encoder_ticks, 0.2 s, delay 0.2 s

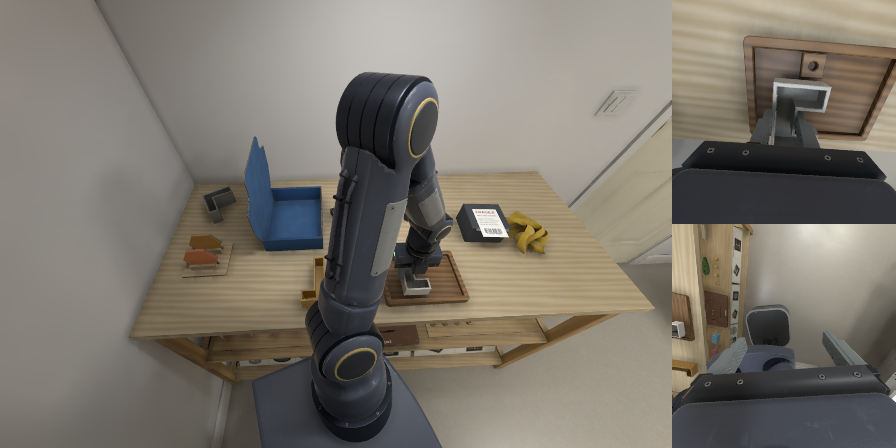R joints -9 9 14 78 -21 101 21, 399 -200 1263, 0 0 -100, 0 -100 0, 110. L joints -1 16 -28 127 -21 32 63, 314 336 927, 0 0 -100, 95 -32 0, 32. Torso joints 560. Base. Head 69 50. Camera 0 72 1569, 23 60 -77, 93 -36 0
1945,2148,2212,2937,1810,3197,2285,110,2038,2227,1730,3497,1810,2408,2764,32,560,0,0,2048,2832,2616

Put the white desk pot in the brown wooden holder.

1946,2147,2212,2937,1810,3197,2285,110,2033,2230,1727,3501,1808,2396,2777,21,560,0,0,2048,2831,2616
